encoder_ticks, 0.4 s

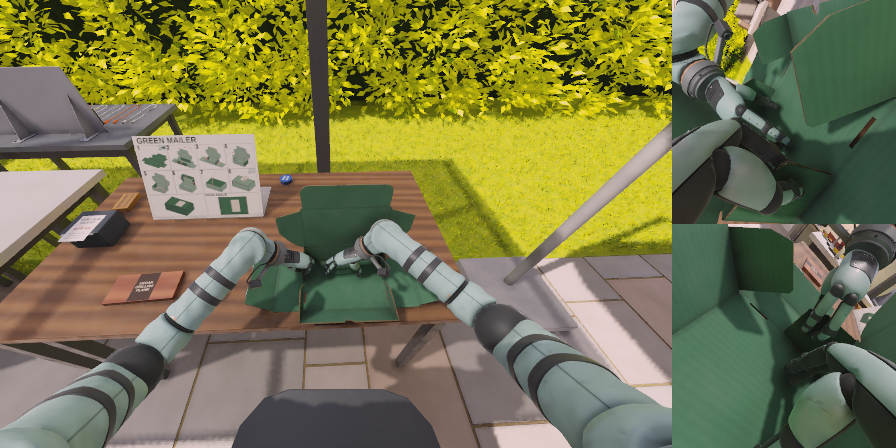R joints 42 21 -39 77 89 -78 -26, 477 -23 20, 1 3 -100, 9 100 3, 81, tips 13 -6 103, 18 89 104, 3 85 107. L joints 29 27 -26 94 83 -80 -35, 473 95 41, 25 -5 -97, -7 100 -7, 0, tips 13 -33 104, 18 -42 105, 1 -43 105. Torso joints 291. Base. Head 0 42. Camera 114 0 620, 69 0 -73, 0 -100 0
2531,2284,1607,2921,3062,1157,1751,81,13,-6,103,18,89,104,3,85,107,2373,2350,1751,3123,2988,1142,1645,0,13,-33,104,18,-42,105,1,-43,105,291,0,0,2048,2048,2527

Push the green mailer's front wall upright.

2430,2405,1644,3216,2975,1137,2041,81,13,-9,104,18,89,104,4,89,106,2373,2345,1750,3105,2981,1149,1631,0,23,-60,89,16,-26,96,4,-36,102,290,0,0,2048,2046,2526
